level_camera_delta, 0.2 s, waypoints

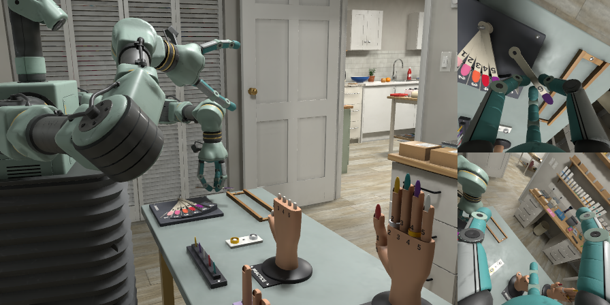R -23 23 915, 65 29 71, 76 -13 -64, 142, tips 0 -82 147, 71 41 147, -71 41 147. L -57 376 1208, 1 100 0, 27 0 96, 14, tips 0 17 147, 12 -8 146, -11 -7 146. Base. Camera 1201, -1 21 98, 100 3 0

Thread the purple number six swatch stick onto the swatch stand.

R501500500500500500500 L447501476500531501496t500496498i498502499m500502500 B500500500
